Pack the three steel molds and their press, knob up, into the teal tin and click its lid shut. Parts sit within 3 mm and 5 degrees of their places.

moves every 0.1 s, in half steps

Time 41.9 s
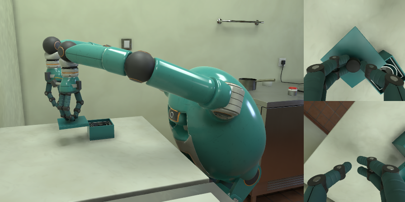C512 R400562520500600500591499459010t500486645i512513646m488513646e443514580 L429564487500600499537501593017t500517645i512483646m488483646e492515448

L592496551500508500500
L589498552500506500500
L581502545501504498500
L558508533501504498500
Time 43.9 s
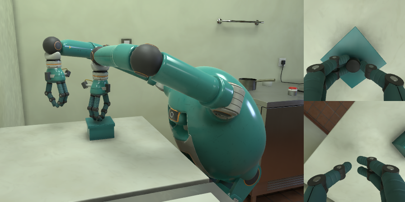C512 R400562520500600500591500459010t500486645i512513646m488513646e443514580 L448569502497600500542502591017t500517645i512483646m488483646e495511442

L500506500
L501504498498500499500
hold
L500502500
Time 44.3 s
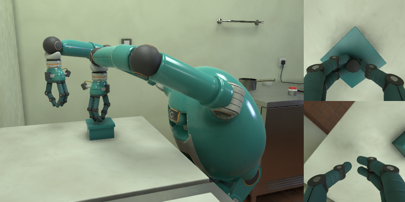C512 R400562520500600500591500459010t500486645i512513646m488513646e443514580 L448570502498600498542502591017t500517645i512483646m488483646e495511443

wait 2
L500508500
L500514500
L500518500
L500522500
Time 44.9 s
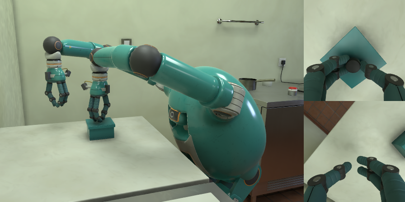C512 R400562520500600500591500459010t500486645i512513646m488513646e443514580 L448570502498600498542502591017t500517645i512483646m488483646e495512443

L500524500
L501526498
L501528498
L501530498
L499528497
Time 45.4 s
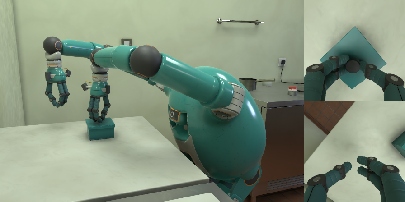C512 R400562520500600500591500459010t500486645i512513646m488513646e443514580 L448571502497600499542503591017t500516644i512483646m488483645e495512443

L501520498
L501510498
L499498497
L501492498
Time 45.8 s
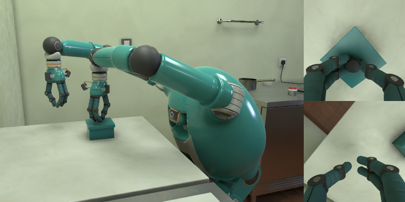C512 R400562520500600500591499459010t500486645i512513646m488513646e443514580 L448570502499600498542502591017t500517645i512483646m488483646e495512443

L501488498
L500488500
hold
hold
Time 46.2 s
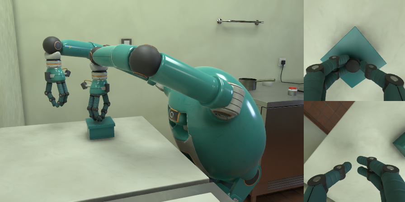C512 R400562520500600500591500459010t500486645i512513646m488513646e443514580 L448569502499600498542502591017t500517645i512482646m488483646e495511443

hold
L500496500
Rt500495500i500505500m500505500
Rt500487500i500513500m500513500 L500500500
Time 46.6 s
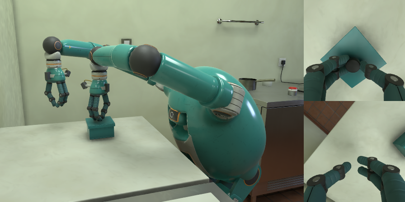C512 R400562520500600500591500459014t500484645i512515646m488515646e443514580 L448569502498600498542502591017t500517645i512482646m488483646e495511443

Rt500479500i500521500m500521500 L500506500t500481491i500517494m500515494
Rt500475500i500526500m500526500 L500506500t500493498i500506499m500505499
Rt500473500i500528500m500527500 L500502500t500501500i500499500m500499500
Rt500473500i500528500m500528500 Lt500502500i500498500m500498500
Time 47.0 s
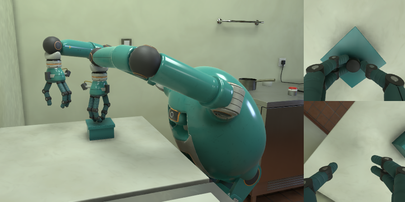C512 R400562520500600500591500459073t500454646i512545647m488544647e443514580 L448570502498600498542502591020t500519645i512481647m488481646e495512443

Rt500473500i500526500m500527500 Lt500503500i500497500m500497500
Rt500477500i500522500m500522500 Lt500503500i500496500m500496500
Rt500486500i500513500 Lt500513500i500488500m500487500
Ri500509499m500509499 Lt500520500i500481500m500480500
